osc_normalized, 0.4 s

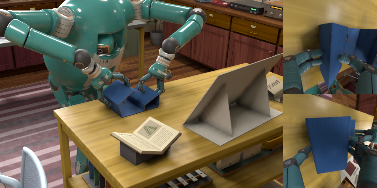R 390 -196 77, 15 64 -76, 19 73 65, 96, tips 0 -57 145, 12 56 146, -12 57 147. L 425 -55 34, -12 -50 -86, -22 -83 51, 35, tips 0 28 127, 12 -24 130, -12 -24 130. Base. Camera 1357 -1132 687, -61 68 -41, 74 67 1

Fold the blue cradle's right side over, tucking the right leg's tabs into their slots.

[0.010, 0.032, -0.047, -0.132, 0.027, -0.007, -0.48, 0.000, 0.000, 0.000, 0.000, 0.000, 0.000, 0.000, 0.000, 0.000, 0.000, 0.000, 0.000, 0.000, 0.000, 0.000, 0.69, 0.000, 0.000, 0.000, 0.000, 0.000, 0.000, 0.000, 0.000, 0.000, 0.000, 0.000, 0.000]
